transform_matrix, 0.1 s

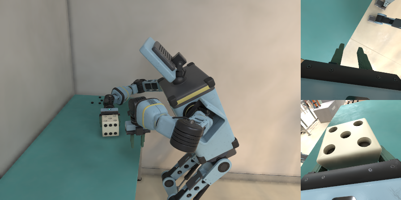R 501 -114 55, -5 93 -37, 100 5 0, 100. L 369 255 144, -1 0 -100, -99 -11 1, 36. Base. Camera 477 1219 786, -15 -91 -39, -99 14 5
right matrix: -0.023 0.999 -0.047 0.501 0.368 0.052 0.928 -0.114 0.929 0.004 -0.369 0.055; gripper: 0.100
left matrix: 0.108 -0.994 -0.007 0.369 -0.994 -0.108 0.001 0.255 -0.002 0.006 -1.000 0.144; gripper: 0.036
base: 0.000 0.000 0.000

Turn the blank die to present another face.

right matrix: -0.024 0.999 -0.047 0.501 0.369 0.053 0.928 -0.114 0.929 0.005 -0.369 0.054; gripper: 0.110
left matrix: 0.108 -0.994 -0.006 0.368 -0.994 -0.108 0.001 0.255 -0.002 0.006 -1.000 0.144
